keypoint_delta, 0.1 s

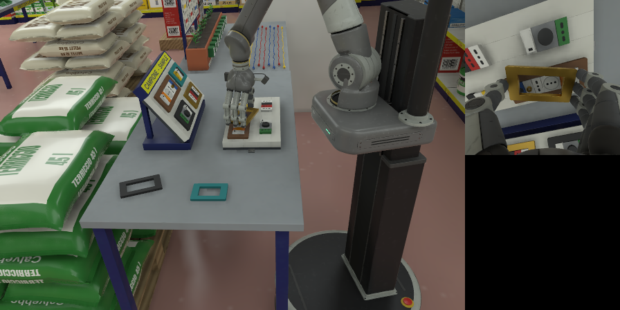R -6 686 1337, -1 100 -2, -40 -2 -92, 127, tips 0 -79 176, 30 72 178, 0 71 178, -30 72 178. Base. Camera 773, -4 55 84, 100 7 0

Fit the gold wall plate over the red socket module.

R534500547479499495524502510t500520502i500491501m500489501r500490501 B500500500
